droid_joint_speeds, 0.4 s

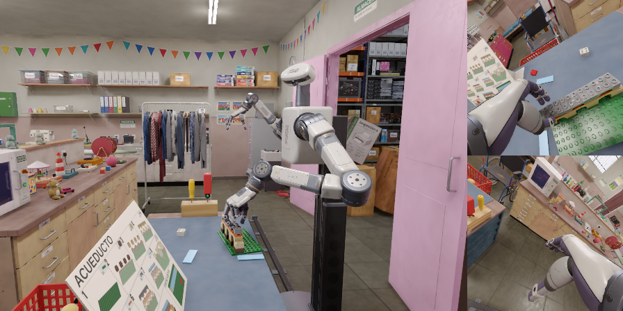R joints -44 73 89 122 92 -98 15, 339 -477 451, 0 0 -100, 100 0 0, 96, tips 15 -12 123, 21 106 124, 4 106 125, -13 107 122, -28 104 102. L joints -21 53 4 131 27 -71 49, 407 354 124, 1 -6 -100, -96 -26 0, 34, tips 15 -22 124, 24 -71 126, 6 -71 125, -10 -41 58, -22 -40 53. Torso joints 800. Base. Camera 491 1399 522, -7 -99 -13, -100 7 0

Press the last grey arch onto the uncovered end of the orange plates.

[0.00, 0.00, 0.00, 0.00, 0.00, 0.00, 0.00, 0.00, 0.000, 0.000, 0.000, 0.000, 0.000, 0.000, 0.000, 0.000, 0.000, 0.000, 0.000, 0.000, 0.000, 0.000, 0.000, 0.03, 0.04, -0.05, 0.01, -0.03, -0.03, -0.04, 0.88, 0.000, -0.013, 0.000, 0.000, 0.011, 0.001, 0.000, 0.017, 0.001, 0.003, 0.000, -0.002, -0.001, -0.002, -0.002, 0.000, 0.000, 0.000, 0.000]
